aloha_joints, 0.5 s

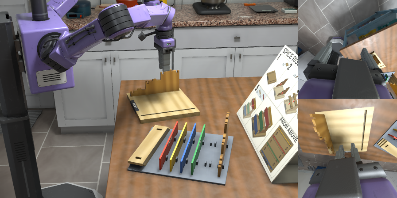R joints 137 47 49 107 -34 -95 75, 481 -224 174, 1 0 -100, -1 -100 0, 24. L joints 126 29 60 72 87 110 -151, 584 193 242, 0 0 -100, 50 -87 0, 94. Torso joints 692. Base. Camera -86 -1545 689, 32 85 -41, 93 -36 -2
[2.194, 0.502, 1.051, 1.250, 1.514, 1.923, -2.633, 1.00, 2.387, 0.824, 0.861, 1.863, -0.586, -1.654, 1.305, 0.25, 0.692, 0.000, 0.000, 0.000]

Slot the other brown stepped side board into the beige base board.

[2.194, 0.502, 1.051, 1.251, 1.513, 1.922, -2.633, 1.00, 2.399, 1.139, 0.828, 1.782, -0.663, -1.870, 0.815, 0.25, 0.692, 0.000, 0.000, 0.000]
